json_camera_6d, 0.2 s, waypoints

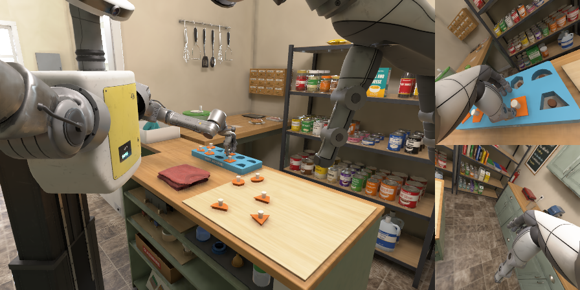R 165 8 255, -1 96 28, 100 1 -1, 104, tips 9 -10 133, 25 112 135, 7 113 135, -11 113 131. L 67 36 1382, 2 94 34, -47 31 -82, 38, tips 14 -23 134, 26 -78 136, 7 -78 136, -11 -44 71. Base. Camera 515, 0 -96 -28
{"right": {"position": [0.165, 0.008, 0.255], "rotation": [0.011, -0.285, 0.959, 1.000, 0.010, -0.008], "gripper": 0.104, "thumb": [0.009, -0.010, 0.133], "index": [0.025, 0.112, 0.135], "middle": [0.007, 0.113, 0.135], "ring": [-0.011, 0.113, 0.131]}, "left": {"position": [0.067, 0.036, 1.382], "rotation": [0.881, 0.141, -0.452, -0.473, 0.311, -0.825], "gripper": 0.038, "thumb": [0.014, -0.023, 0.134], "index": [0.026, -0.078, 0.136], "middle": [0.007, -0.078, 0.136], "ring": [-0.011, -0.044, 0.071]}, "base": [0.000, 0.000, 0.000]}

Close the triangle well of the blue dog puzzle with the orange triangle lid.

{"right": {"position": [0.167, 0.009, 0.253], "rotation": [0.011, -0.284, 0.959, 1.000, 0.011, -0.008], "gripper": 0.104, "thumb": [0.009, -0.010, 0.133], "index": [0.025, 0.112, 0.135], "middle": [0.007, 0.113, 0.135], "ring": [-0.011, 0.113, 0.131]}, "left": {"position": [0.068, 0.036, 1.381], "rotation": [0.881, 0.141, -0.452, -0.473, 0.311, -0.825], "gripper": 0.039, "thumb": [0.014, -0.024, 0.134], "index": [0.026, -0.078, 0.136], "middle": [0.007, -0.077, 0.135], "ring": [-0.011, -0.043, 0.070]}, "base": [-0.006, 0.004, 0.000]}
